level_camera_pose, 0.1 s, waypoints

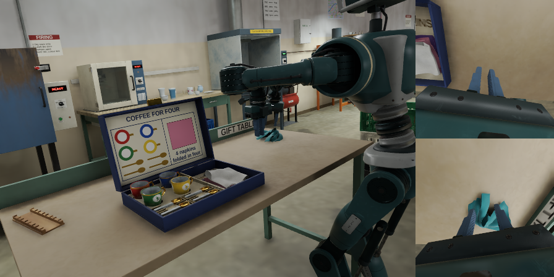R 306 342 1596, -14 98 15, -93 -18 32, 42. L 190 303 1240, -1 100 0, 85 1 53, 16. Base. Camera 449, -2 24 97, 100 10 0
R576586649486598515407482532042 L547576560499600500585501553016 B500500500

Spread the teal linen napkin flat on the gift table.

R575590650491599511413487547039 L547576560500600501584500554016
